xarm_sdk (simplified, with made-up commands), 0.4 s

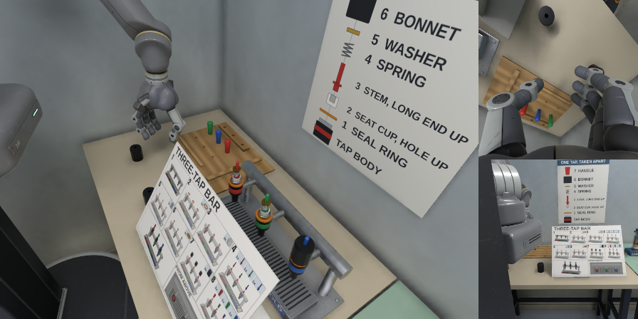R 445 177 179, -4 1 -100, -78 62 4, 55, tips 0 -40 175, 30 38 178, 0 38 178, -30 39 178. Camera 473 -584 703, 22 73 -65, 97 -24 6
arm.set_servo_cartesian([445.5, 176.6, 179.4, 177.8, -0.9, -128.3])
arm.set_gripper_position(306)
arm.move_thumb(0.0, -40.0, 175.5)
arm.move_index(30.3, 38.2, 178.0)
arm.move_middle(0.0, 38.1, 177.9)
arm.move_ring(-30.3, 38.6, 177.8)

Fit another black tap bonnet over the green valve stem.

arm.set_servo_cartesian([380.4, 245.9, 138.1, 176.3, -0.4, -110.1])
arm.set_gripper_position(308)
arm.move_thumb(0.0, -40.3, 175.5)
arm.move_index(30.3, 38.1, 178.0)
arm.move_middle(0.0, 38.3, 177.9)
arm.move_ring(-30.3, 38.9, 177.8)
